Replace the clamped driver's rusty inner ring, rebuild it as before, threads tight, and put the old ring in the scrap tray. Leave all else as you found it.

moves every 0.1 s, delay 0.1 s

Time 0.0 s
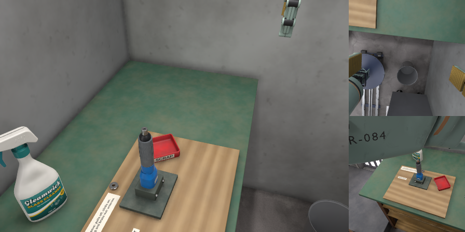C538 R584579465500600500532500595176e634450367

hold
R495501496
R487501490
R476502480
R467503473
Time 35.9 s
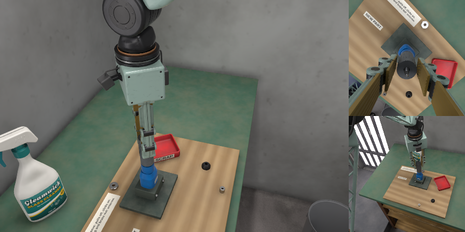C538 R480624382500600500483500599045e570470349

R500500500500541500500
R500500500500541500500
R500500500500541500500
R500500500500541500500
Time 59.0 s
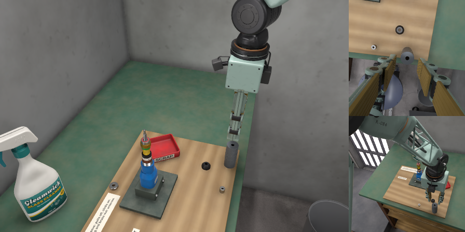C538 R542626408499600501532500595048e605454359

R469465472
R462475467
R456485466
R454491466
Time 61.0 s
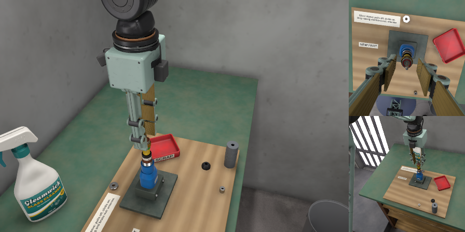C538 R480617382500600500531500595028e573468348

R500500500500500500472
hold
hold
hold
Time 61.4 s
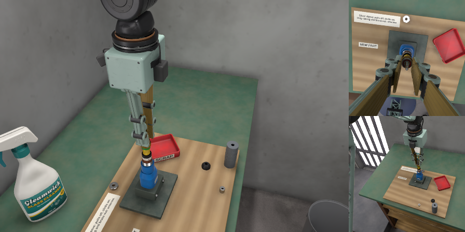C538 R480617382500600500531500595022e573468348

hold
R500492500
R500481500
R500466500
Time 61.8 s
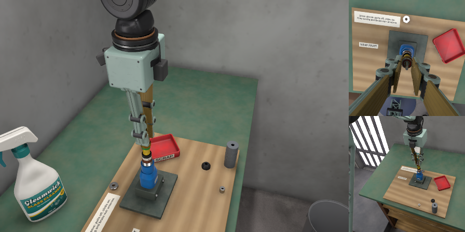C538 R480614382500600500531500595021e574467347

R500455500
R504460502
R508475506
R515501513
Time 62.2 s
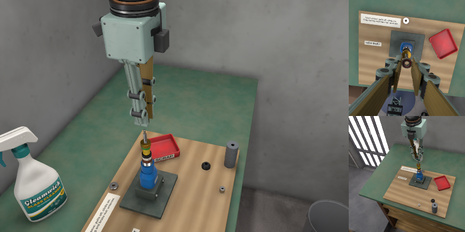C538 R482599383500600500531500595021e581462346

R522518519
R527530522
R529536523
R528541522
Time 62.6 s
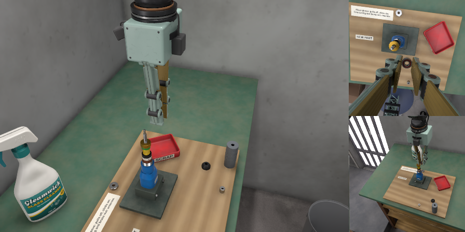C538 R492610391500600499531501595021e584462351

R526543521
R524545519
R523546517
R521547516
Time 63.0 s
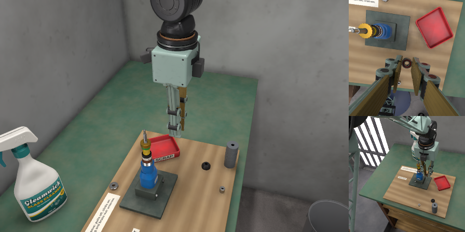C538 R503629399500600499531501595021e581466358

R519548515
R517550513
R515551511
R511550509
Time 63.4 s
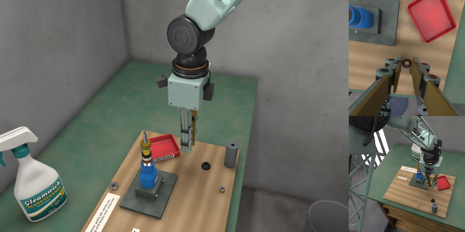C538 R510650405500600499531501595021e574474368

R508549506
R505539503
R502528501
R501515500
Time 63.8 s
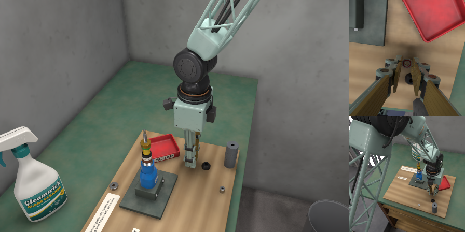C538 R513667407501600500531500595021e566482374

R500508500
hold
R499501500500501500520
hold
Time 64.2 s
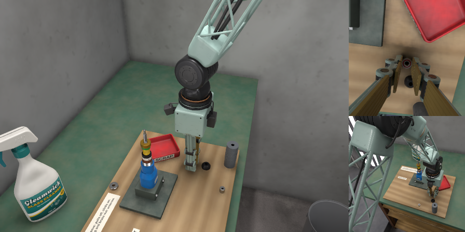C538 R513669407500600500532500595023e565483375

R500501500500500500500
hold
hold
hold
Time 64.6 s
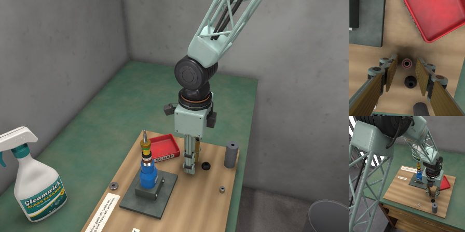C538 R513669407500600500532500595042e565484375

R500489500
R500477500500502500500
R500462500500513500500
R500454500500525500506
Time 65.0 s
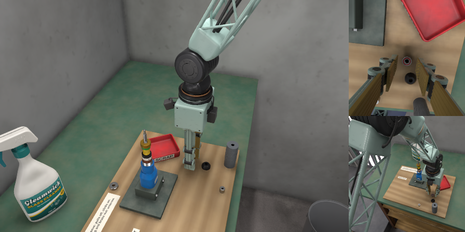C538 R513661407500600500539500592042e570478372

R500447500500534500500
R500445500499538500500
R500445500499539499500
R500445500499539499500
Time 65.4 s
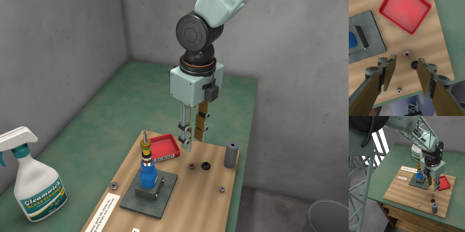C538 R513635407499600501584500554048e582467364

R500445499499539499500
R500446500499539499500
R499447500499538499500
R498450499499538499500
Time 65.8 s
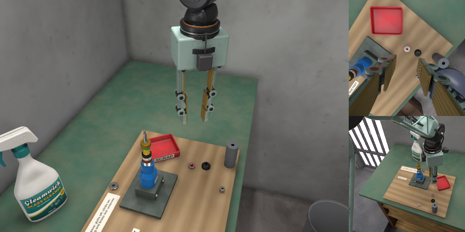C538 R512615407499600500600501508048e594459357

R491458493499538499500
R483465486500537499500
R472476479500536499500
R466484474500536500500
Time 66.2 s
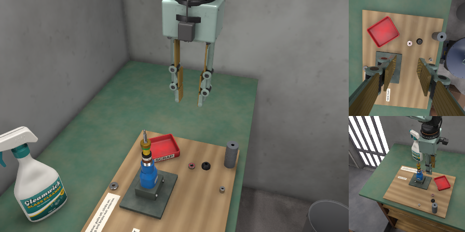C538 R506599401500600501589501455048e596456351

R461493470499535500500
R461498468499535500500
R461504470499535500500
R463510472499535501500
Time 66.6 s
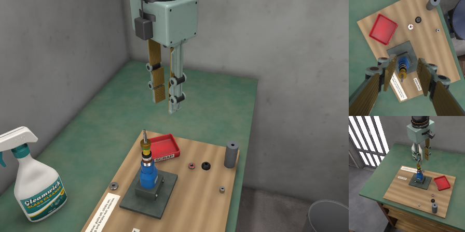C538 R490597389501600501555500416048e586460347

R468515477499535501500
R480520484500537502500
R489527492500536502500
R497536497499532502500
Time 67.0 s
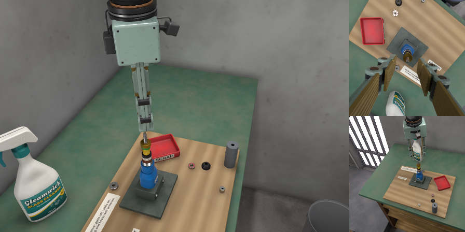C538 R480605382501600501505501400048e577465346

R499540500499524502500
R501534500500513501500
R501521500
R501510500
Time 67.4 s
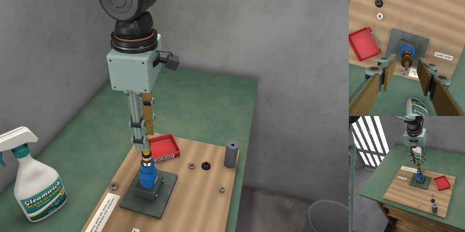C538 R480619382501600500482500402048e572469348

hold
hold
R499499500500500500460
R500500500500500500460
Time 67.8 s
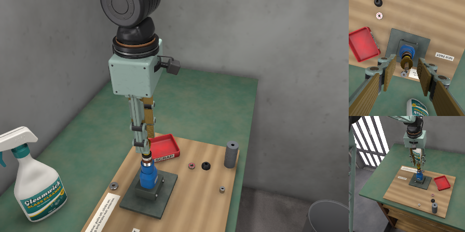C538 R480619382500600500483500402048e572469348

R500500500500500500460
R500500500500500500461
hold
hold
